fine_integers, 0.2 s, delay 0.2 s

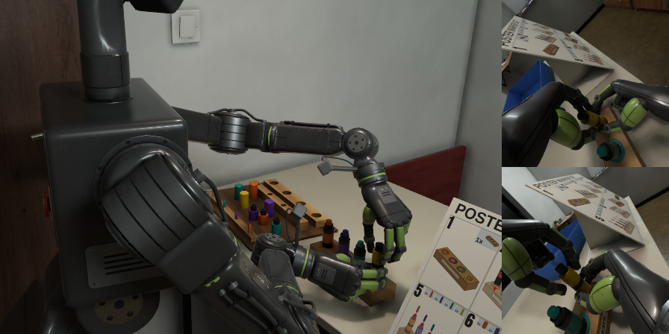R 528 28 822, 95 12 -28, 12 -99 0, 17, tips 15 30 124, 24 62 126, 7 62 126, -10 43 56, -22 42 51. L 535 32 863, 1 1 -100, -11 99 1, 30, tips 15 -25 124, 24 -69 125, 6 -70 125, -9 -40 61, -22 -40 56. Base. Camera -63 -747 1405, 35 87 -36, 93 -37 2
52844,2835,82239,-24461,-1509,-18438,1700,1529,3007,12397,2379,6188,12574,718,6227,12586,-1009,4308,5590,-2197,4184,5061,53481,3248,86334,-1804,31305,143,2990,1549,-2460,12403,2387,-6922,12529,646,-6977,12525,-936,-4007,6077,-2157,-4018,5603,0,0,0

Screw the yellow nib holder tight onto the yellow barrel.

52843,2816,82228,-24456,-1499,-18442,230,1947,6022,11112,2140,4464,11941,586,4801,11954,-1021,4332,5579,-2126,4103,5128,53274,3062,86225,-12853,28655,-6,2893,1526,-2635,12404,2389,-6713,12528,645,-6738,12524,-1035,-4000,6508,-2114,-3964,5894,-4,0,3
